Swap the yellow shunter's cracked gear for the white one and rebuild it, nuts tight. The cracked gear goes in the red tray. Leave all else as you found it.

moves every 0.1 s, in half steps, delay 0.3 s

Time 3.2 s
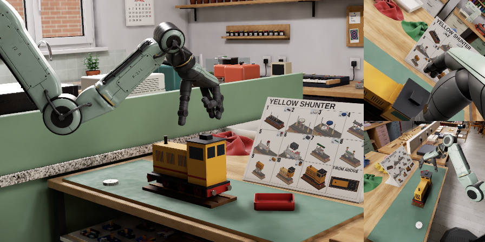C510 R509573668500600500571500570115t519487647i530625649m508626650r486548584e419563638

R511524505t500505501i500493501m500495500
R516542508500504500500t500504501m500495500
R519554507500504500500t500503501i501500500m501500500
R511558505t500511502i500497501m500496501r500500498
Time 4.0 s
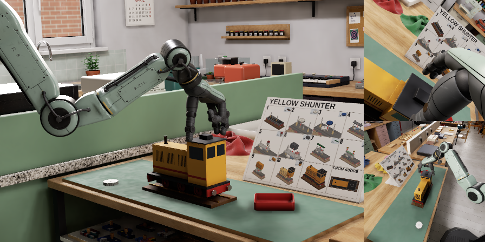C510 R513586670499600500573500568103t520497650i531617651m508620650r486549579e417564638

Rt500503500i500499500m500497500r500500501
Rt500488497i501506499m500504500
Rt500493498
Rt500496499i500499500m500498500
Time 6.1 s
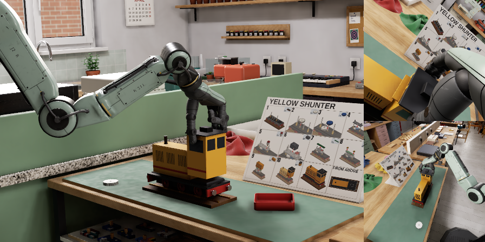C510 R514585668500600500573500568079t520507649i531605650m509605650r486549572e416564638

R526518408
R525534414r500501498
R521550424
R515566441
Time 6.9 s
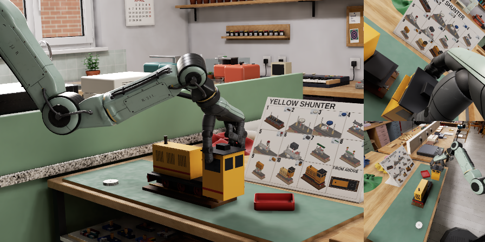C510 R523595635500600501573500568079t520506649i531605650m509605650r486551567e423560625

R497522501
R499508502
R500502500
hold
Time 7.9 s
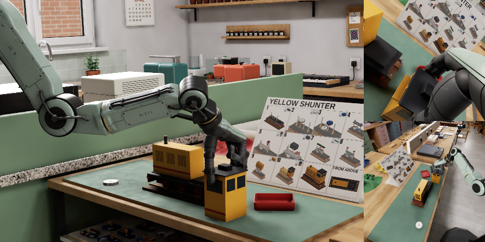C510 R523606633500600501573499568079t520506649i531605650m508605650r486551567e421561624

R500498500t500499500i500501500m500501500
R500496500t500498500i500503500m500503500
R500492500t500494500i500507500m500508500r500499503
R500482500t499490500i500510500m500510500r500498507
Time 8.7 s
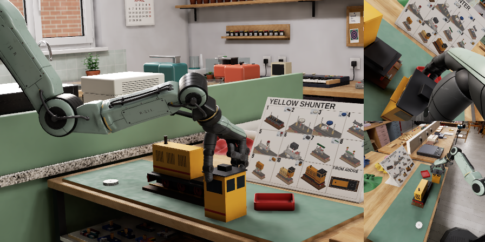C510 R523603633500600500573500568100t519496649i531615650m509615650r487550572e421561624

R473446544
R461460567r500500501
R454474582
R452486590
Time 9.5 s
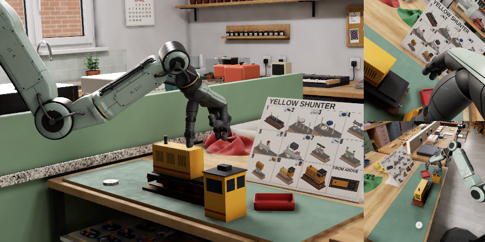C510 R511585655501600500573500568105t520494649i531617650m509618650r487548579e416564631

R450510589
R453512584
R457514577
R466512559
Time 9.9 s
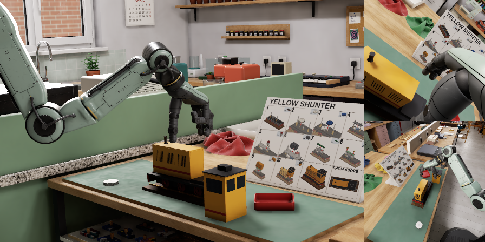C510 R500586674500600500573500568105t520494649i531617650m509618650r487548579e407568638

R478510540
R490506520
R497502505
hold
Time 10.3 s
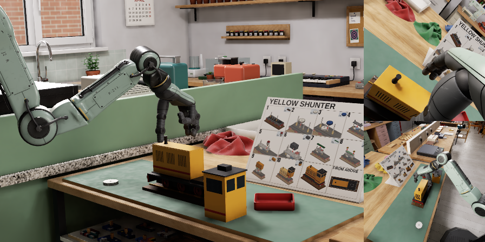C510 R492589689500600500573500568105t520494649i531617650m509618650r487548579e400570642

hold
R507514504t500502500i500499500m500499500
R512530507t500506500i500495500m500495500
R507544507t500509500i500492500m500492500
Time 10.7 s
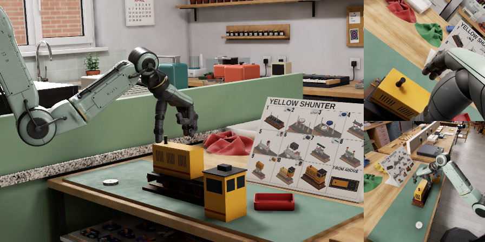C510 R491589691500600500573500568105t520494649i531617650m509618650r487548579e399570643

R505552503t500510500i500490500m500489500
R502550501t499506500i500490500m500489500
R498540499t500505500i500498500m500498500
R498522499t500501500i499500500m499500500
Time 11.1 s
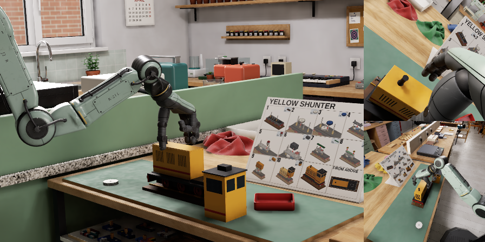C510 R493597692500600500573500568091t520501649i531611650m509612650r487548579e398570643

Rt500504500i500499500m500498500
Rt500504500i500497500
Rt500511500i500493500m500493499r500500497
Rt500501500i500499500m500499500r500500501
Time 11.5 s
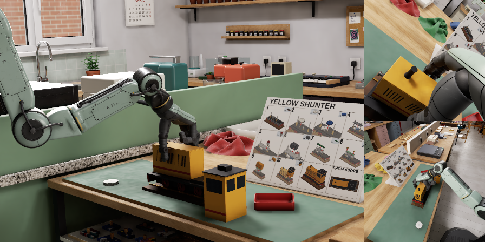C510 R493604692500600500573500568081t520507649i531606650m508607650r487548579e396571642

Rt500502500i500497500m500497500r500500501
Rt500503500i500495500m500495501
Rt500508500i500491500m500491500
Rt500511500i500489500m500489500
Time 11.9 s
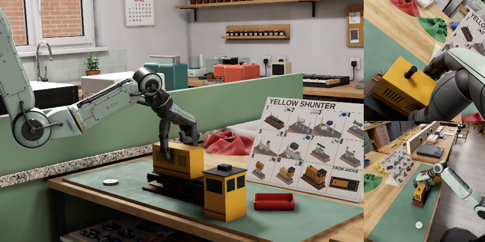C510 R493604692500600500573500568069t520513649i531601650m508601650r487548579e396571642

Rt500510500i500489500m500489500
Rt500500499i500499500m500499500
Rt500507499i499498499m500498499r500500498
Rt501515498i499495499m500495498r500500496
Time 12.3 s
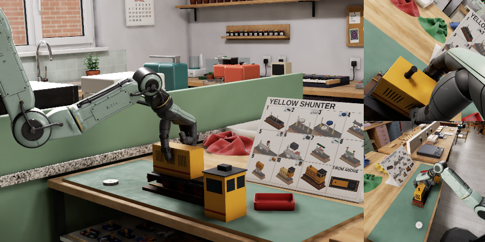C510 R493604692500600500573500568055t520519649i531593650m508593650r487548580e396571642

Rt501518498i499493499m500493498
R500496500i500492499r500500496
R500482500t501518497i500489498m499490497r500500497
R500462500t501518497r500500497
R500446500m499490498r500501497
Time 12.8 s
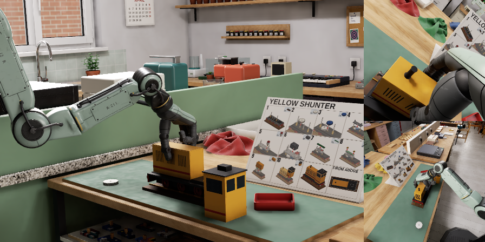C510 R493604692500600500573500568053t520520649i530592650m508592650r487548577e396571642

R500434500
R500430500i499491499r500501497
R502430501
R502432501t501519497r500501497
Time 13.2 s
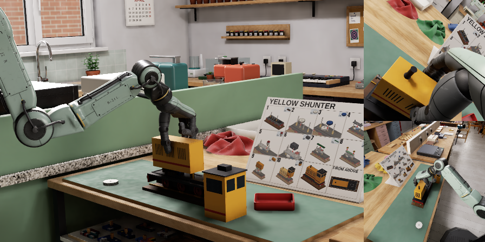C510 R493596692500600500573500568053t520520649i531591650m508591650r487549573e398571642

R498438503
R491450518
R487466537r500502498
R477488564
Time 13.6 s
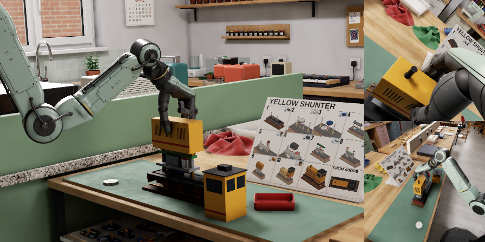C510 R493581692500600500573500568053t520520649i531591650m508591650r487550570e404569645

R469506584
R464520593
R464528593
R463538590
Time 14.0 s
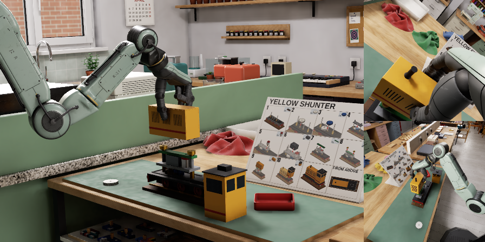C510 R490574700500600500573500568053t520520649i531591650m508591650r486552567e407567649

R465544587
R467552583
R470558580
R471566574
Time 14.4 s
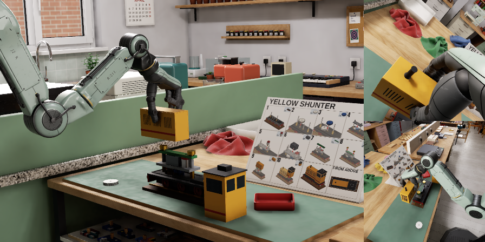C510 R482580720500600499573501568053t520520649i531591650m508591650r486552567e402567655

R475574567
R478584555
R484586542
R490576524
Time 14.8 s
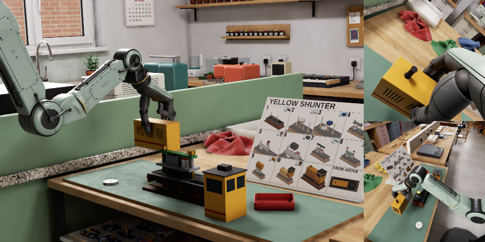C510 R475593738500600499573501568053t520520649i531591650m508591650r486552567e398567660

R495562509
R499544502
R501526498
R501510498
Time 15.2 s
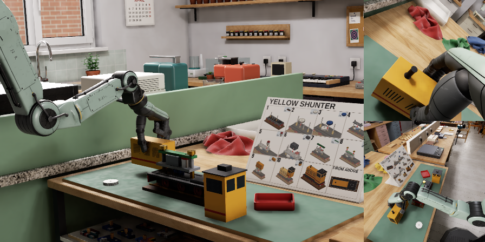C510 R471611748500600499573501568053t520520649i531591650m508591650r486552567e396568661

hold
R500500500
hold
Rt500514498i499493499m500493498
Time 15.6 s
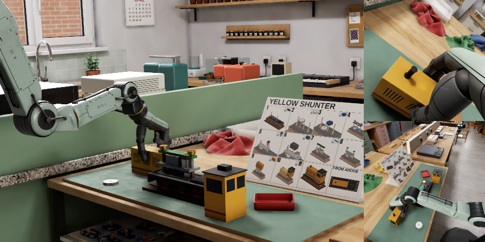C510 R471617748500600500573500568053t520520649i531591650m508591650r486552567e395568660

R500500500t500505500i500498500m500498500
Rt500499500i500501500m500501500
hold
Rt500499500i500501500m500501500
R500498500i500501500m500501500
Rt500497500i500503500m500503500
R500496500t500494500i500506500m500507500r500498504
R500494500t500492500i500509500m500509500r500498506
R500484500r500499506
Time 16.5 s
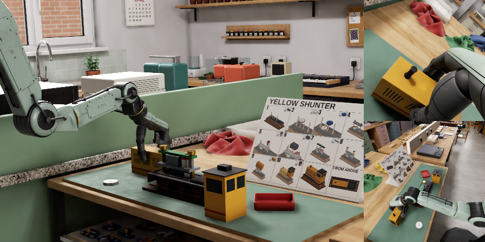C510 R471617748500600500573500568057t520517649i531593650m508593650r486552567e395568660

R500472500r500499507
R500450500t500499500r500499506
R500432496r500498505
R503420483r500499503
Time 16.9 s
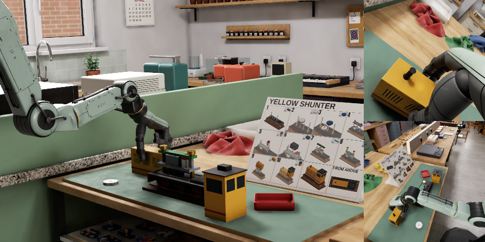C510 R471616748500600500573500568073t520510649i531602650m508602650r487550572e395568660

R507420466501500498500
R512428446r500500501
R517442426500500500500
R520458414500500500500
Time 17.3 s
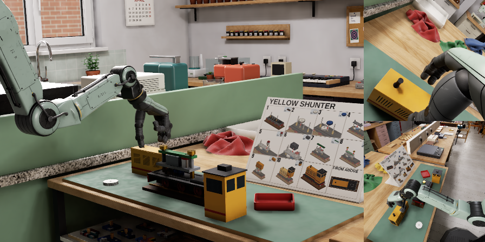C510 R472602747500600500573500568075t519509649i531603650m508603650r487549579e396568661

R522472408501500498500
R521488405
R521500405500500500500
R520512411
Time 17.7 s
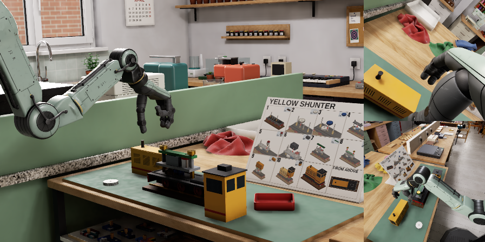C510 R475588732502600502573497568075t519509649i531603650m508603650r487549579e396569656

R516522421500502500500
R512526442
R508522465499500497500
R503512483
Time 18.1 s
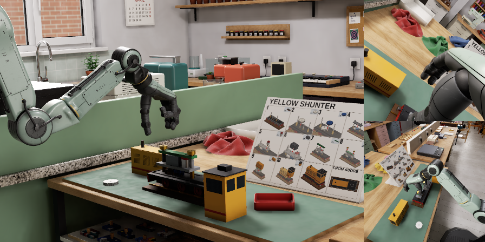C510 R479588712503600503573496568075t519509649i531603650m508603650r487549579e393571647

hold
hold
R502502501t500501500i500499500m500498500
R500506500t500504500i500495500m500495500
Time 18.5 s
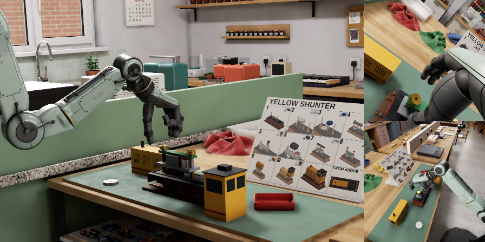C510 R481592703504600504573494568075t519509649i531603650m508603650r487549579e390572643

R500508500t500508500i500492500m500491500
R500508500t500511500i500489500m500489500
R500508500t500511500i500489500m500489500
R500510500t500510500i500489500m500489500
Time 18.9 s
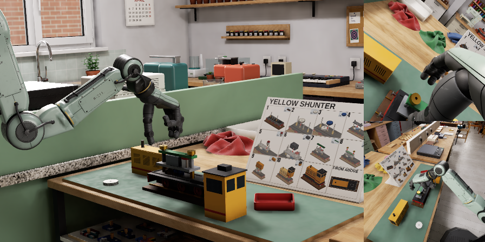C510 R482593703504600504573495568072t520510649i531602650m508601650r487549579e390572643

R500510500t500509500i500489500m500494500
R499510502t500509500i500495500m500494500
R499512502t500503500i500496500m500496500
R500512500t500504500i500498500
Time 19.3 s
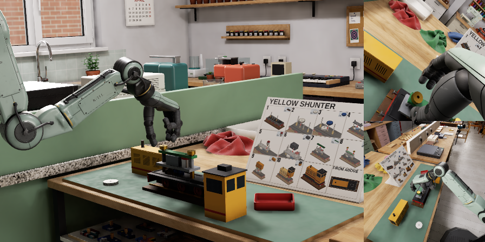C510 R482595703504600503573495568047t520522649i531588650m508588650r487549579e389573642

R500510500t500503499i500496499m500497499
R500508500t500501500i500499500m500499500
R498508499t500501500
hold
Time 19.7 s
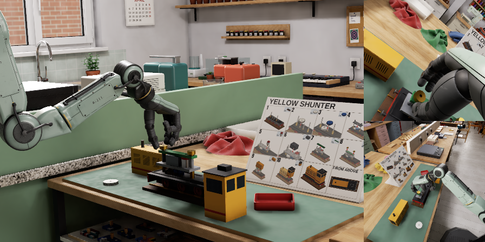C510 R482597703504600503573495568033t520529649i531582650m508582650r487549579e388573642

R500502500
hold
hold
hold
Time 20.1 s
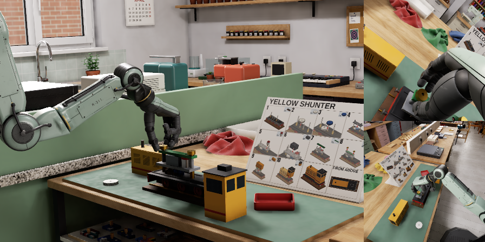C510 R481599703504600503573495568030t520531649i531581650m508581650r487549579e387573642

R522500495
R536500487
R520500472
R492498464
R469498493
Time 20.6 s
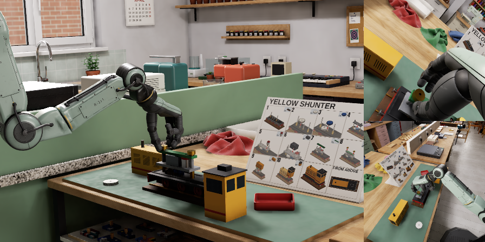C510 R484599702504600504573494568030t520532649i531581650m508581650r487549579e389573642

R457500528
R453502546499500502500
R459502548i500494499
R490500539
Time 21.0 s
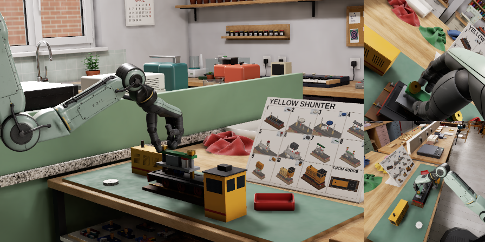C510 R482598699505600504573494568032t520532649i531585651m508581650r487549579e387573641

R526500523i500499500m500496498
R539500498i500501500m500499499
R535500477
R531500470
